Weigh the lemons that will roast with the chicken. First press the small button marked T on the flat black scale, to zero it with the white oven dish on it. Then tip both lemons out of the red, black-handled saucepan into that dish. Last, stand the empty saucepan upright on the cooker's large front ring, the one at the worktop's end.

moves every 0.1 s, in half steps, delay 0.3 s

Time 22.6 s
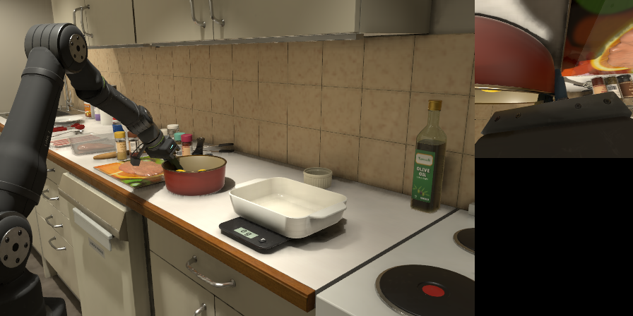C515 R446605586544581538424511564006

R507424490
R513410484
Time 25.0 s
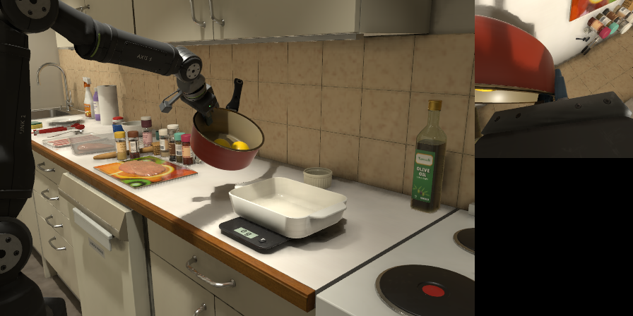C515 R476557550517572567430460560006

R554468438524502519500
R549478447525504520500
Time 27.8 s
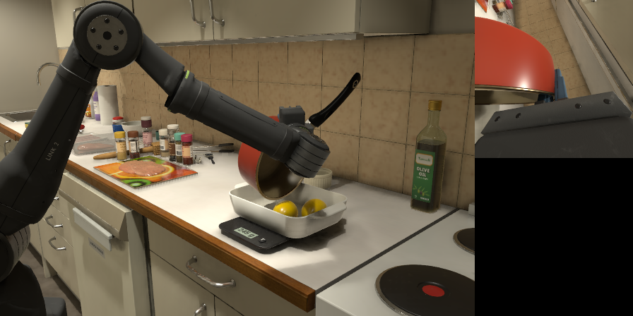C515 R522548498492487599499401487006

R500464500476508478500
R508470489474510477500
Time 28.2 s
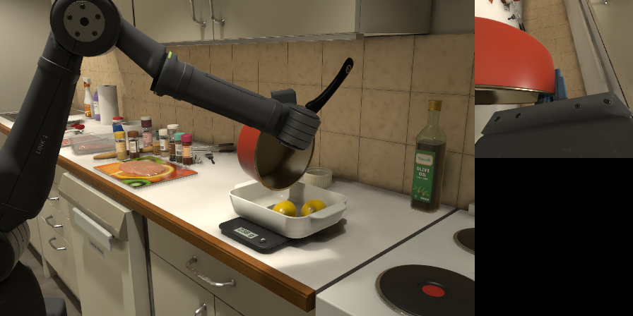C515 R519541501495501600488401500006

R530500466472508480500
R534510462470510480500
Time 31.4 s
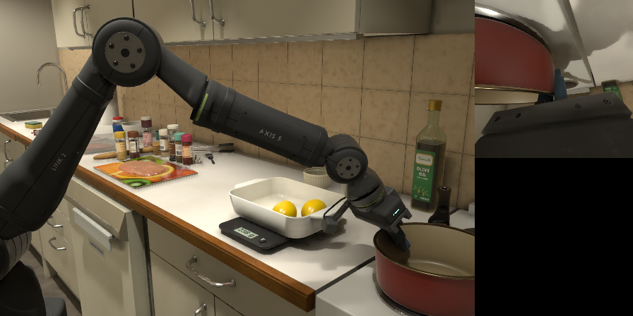C515 R574602435557581513464510593006

hold
R502504501
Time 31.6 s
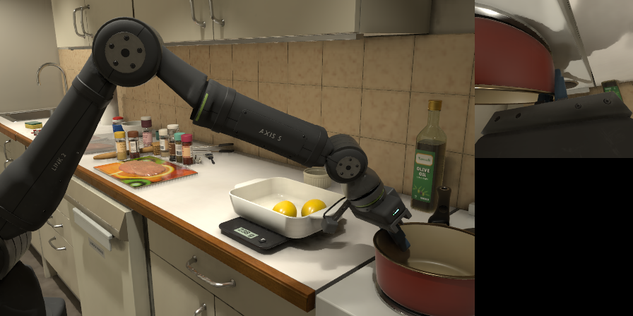C515 R574602435557581513464511593006

hold
R497496501
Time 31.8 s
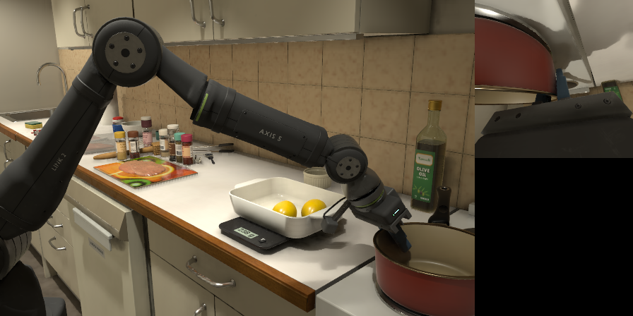C515 R574602435557581513464510593012

R494486499
R490470502
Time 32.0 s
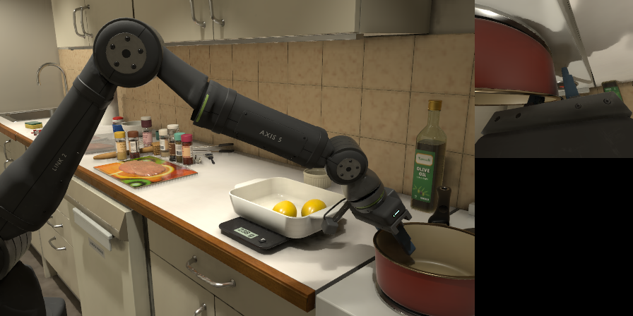C515 R574603435557581513464510593032

R485452503
R474436502502500501513
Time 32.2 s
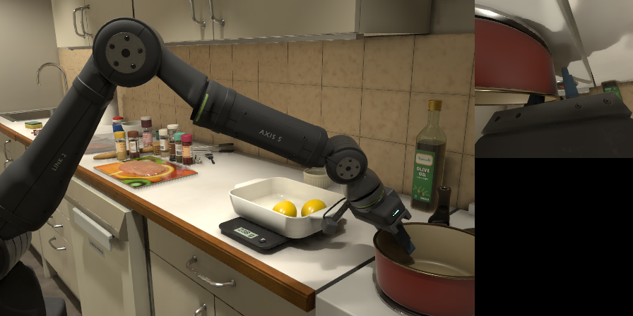C515 R574602435557581513464510593032

R460430499504502502500
R443430497505506503540
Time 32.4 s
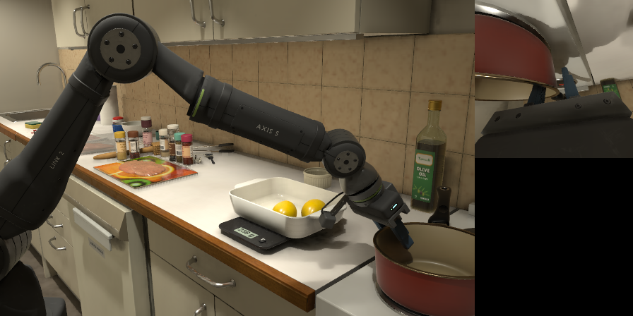C515 R573598435557581513464510593032

R429436496507508504540
R423444495508510506540
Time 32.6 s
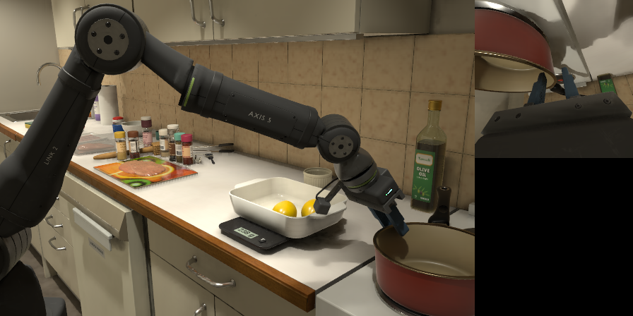C515 R569591435557581514464509593032

R426456494508510506540
R438468497507508504538
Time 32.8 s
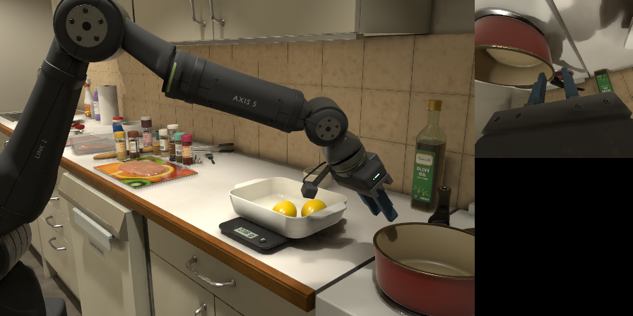C515 R563583435556582514467507594040

R459478496505504503500
R476488498503502504500
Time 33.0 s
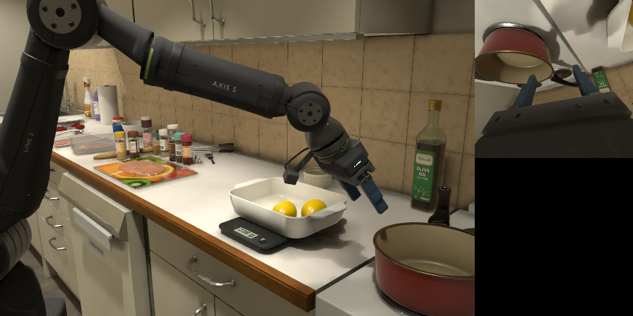C515 R554578434555582514470504595082

R491496500
hold
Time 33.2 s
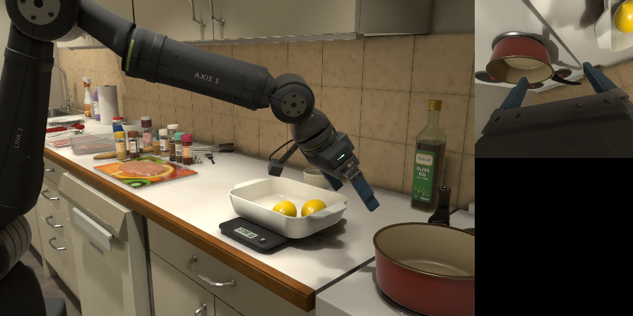C515 R548575434555582515472501596110

hold
hold
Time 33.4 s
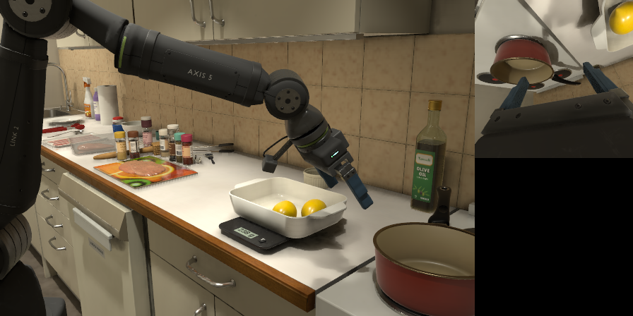C515 R546574433554583515473500596110

hold
hold
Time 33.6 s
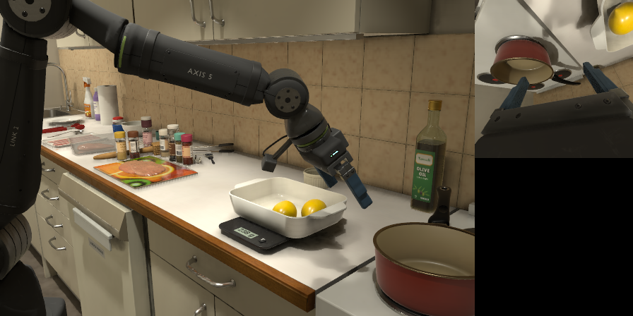C515 R546574433554583515473500596110

hold
hold
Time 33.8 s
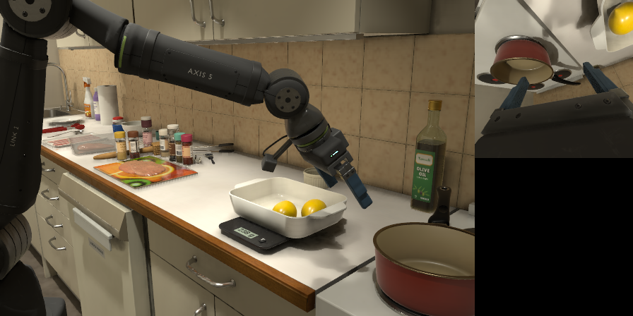C515 R546574433554583515473500596110

hold
hold
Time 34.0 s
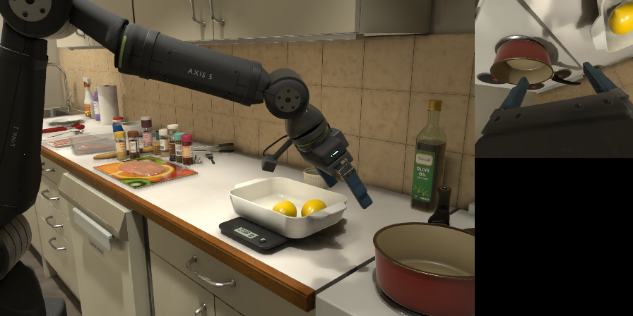C515 R546574433554583515473500596110

hold
hold
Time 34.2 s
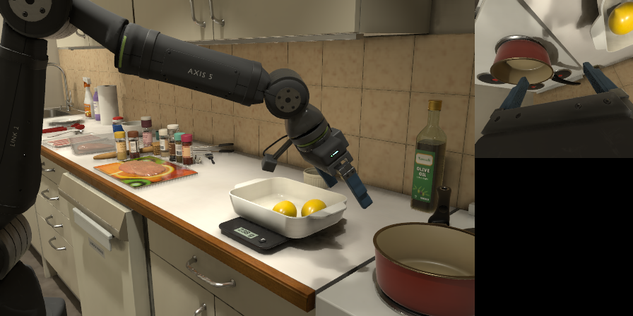C515 R546574433554583515473500596110

done
